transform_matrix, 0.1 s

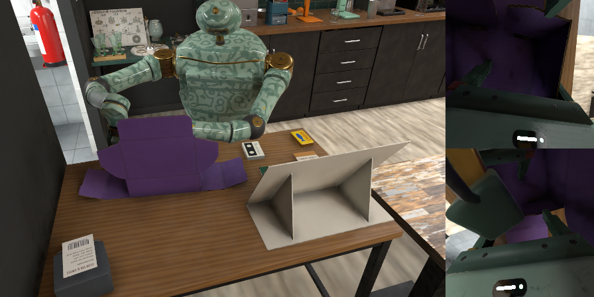R 574 -254 92, 1 0 -100, 95 30 1, 91. L 512 -188 25, -3 -45 -89, -97 -21 14, 110. Base. Camera 1403 231 739, -82 -15 -55, -17 99 -1
right matrix: -0.299 0.954 0.008 0.574 0.954 0.299 -0.002 -0.254 -0.004 0.007 -1.000 0.092; gripper: 0.091
left matrix: 0.245 -0.969 -0.029 0.512 -0.867 -0.205 -0.455 -0.188 0.435 0.137 -0.890 0.025; gripper: 0.110
base: 0.000 0.000 0.000

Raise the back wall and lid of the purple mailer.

right matrix: -0.298 0.955 0.006 0.577 0.955 0.298 -0.002 -0.253 -0.004 0.005 -1.000 0.083; gripper: 0.085
left matrix: 0.264 -0.962 -0.070 0.513 -0.868 -0.205 -0.453 -0.187 0.422 0.181 -0.889 0.014
